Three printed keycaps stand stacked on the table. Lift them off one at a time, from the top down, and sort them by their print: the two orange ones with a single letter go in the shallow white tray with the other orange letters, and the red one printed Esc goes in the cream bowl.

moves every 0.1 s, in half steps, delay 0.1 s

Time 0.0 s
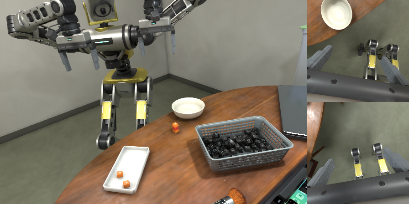C528 R426551425500600500402500518110e363508457 L499549438500600500402500518110e549501490

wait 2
L506500496499496502500
L515500491498490504500
L526502485495484507500
L534504480494480508500e518528514
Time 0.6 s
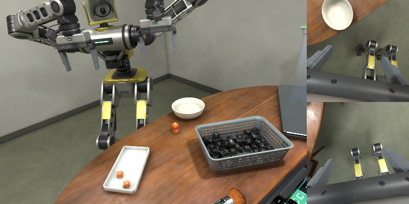C528 R426551425500600500402500518110e363508457 L501549437498600500401498514110e550502490

L542508476495476511500e520534515
L547512474495472511500
L551522471496468514500
L552530468498466514500
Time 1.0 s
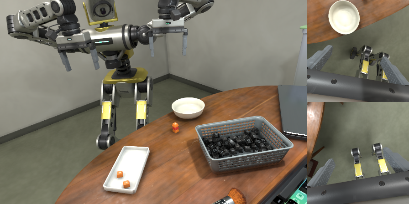C528 R426551425500600500402500518110e363508457 L510551432491599495401490496110e555511493

L549540464500468515500
L541548463503468514500e514566488
L531556461505470513500e510576476
L519564458508474512500e506576466
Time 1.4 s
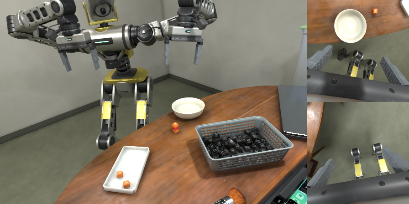C528 R426551425500600500402500518110e363508457 L521561423479597491408478468110e560530491

L508568456510476508500e494568456
Re500500500 L494566452511480505500e487562447
L482562449511484500500e480554438
L471554449509488495500e475540435
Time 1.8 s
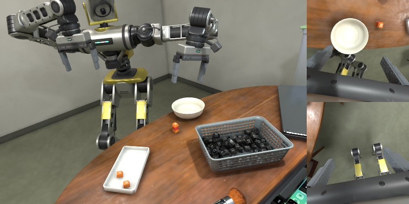C528 R426551425500600500402500518110e363508457 L522576413474597495416475452110e557544479

L466548451510492491500e470528436
L466538451507494488500e466520436
L465530453504496486500e466506441
L467522458502496484500e468498448
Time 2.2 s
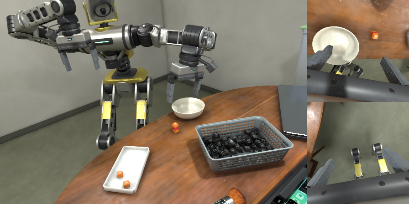C528 R426551425500600500402500518110e363508457 L515585403480598500418484446110e552549468

L472510463501496483500e468496452
L477506467498498484500e471492460
L481502473497500486500e476488469
L485498479498498488500e477490471
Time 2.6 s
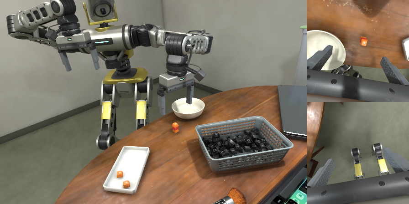C528 R426551425500600500402500518110e363508457 L509588394494600501418496444110e543547455

L489498485499498491500e485492483
L495500491498500495500e491498490
Le497502497
L500500500
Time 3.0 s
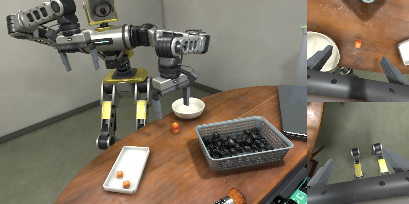C528 R426551425500600500402500518110e363508457 L507588391500600500418500443110e541546453

hold
hold
L502508501500500500460
L502520501500500500460
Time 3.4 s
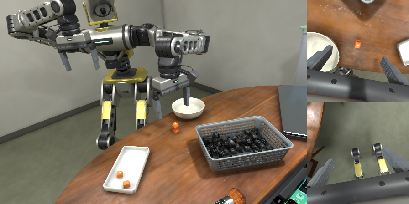C528 R426551425500600500402500518110e363508457 L507588391500600500418500443110e541546453

L500534500500500500460
L501544498500500500469
L503550499
L500548500
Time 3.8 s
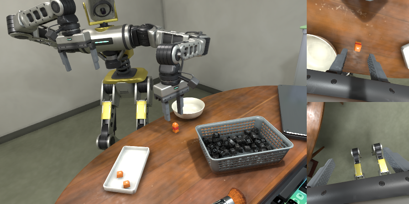C528 R426551425500600500402500518110e363508457 L507596391500600500418500443040e541550454

L500536500
L500524500
L500512500
L500504500
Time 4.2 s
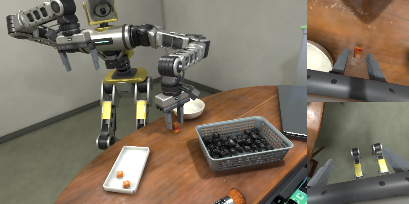C528 R426551425500600500402500518110e363508457 L507603391500600500418500443040e541551454

hold
hold
L500500500500500500460
hold
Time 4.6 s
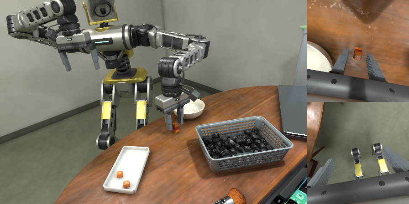C528 R426551425500600500402500518110e363508457 L507603391500600500418500443040e541552454

hold
hold
L500492500
L500480500
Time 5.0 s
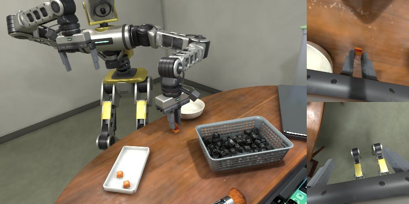C528 R426551425500600500402500518110e363508457 L507603391500600500418500443017e541552454

L487468490500506500500
L469464476500514500500
L453470463500524500500
L445484460501532498500
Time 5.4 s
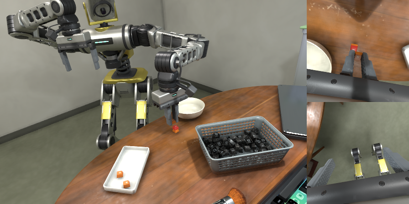C528 R426551425500600500402500518110e363508457 L504597388500600500415500447017e539550451

L445496460501534498500e448494459
L449500462500534500500e452488465
L453500463497536501500e451496467
L453500463498536499500e448496470
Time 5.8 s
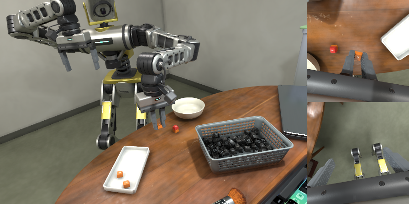C528 R426551425500600500402500518110e363508457 L492595379500600501404500470017e527549441

L450502464500536500500
L449502462500536500500
L449508462498534499500
L447518461498532499500
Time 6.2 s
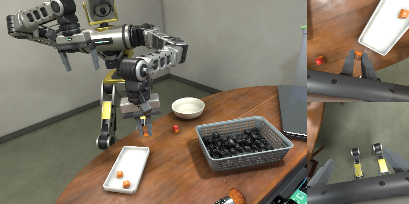C528 R426551425500600500402500518110e363508457 L481596371500600501400500498017e514548435

L458526470500526500500
L477528482500514500500
L492522492497506501500
L497512497
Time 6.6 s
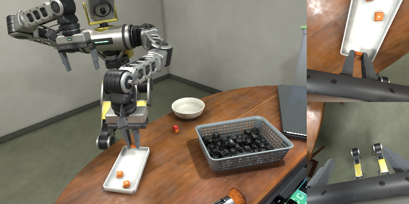C528 R426551425500600500402500518110e363508457 L472601365500600501401500517017e500548431

L500502500500500500500
L500500500
hold
hold
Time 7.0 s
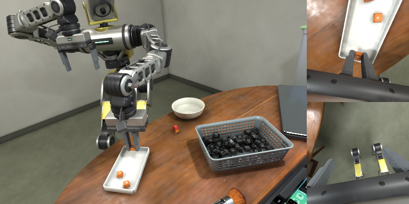C528 R426551425500600500402500518110e363508457 L472602364500600500402500518017e500549431

L500506500
L500514500
L500520500
L500520500
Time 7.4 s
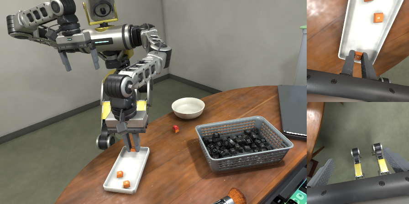C528 R426551425500600500402500518110e363508457 L472603364500600500402500518017e500549431

L500518500
L500514500
L500508500
hold
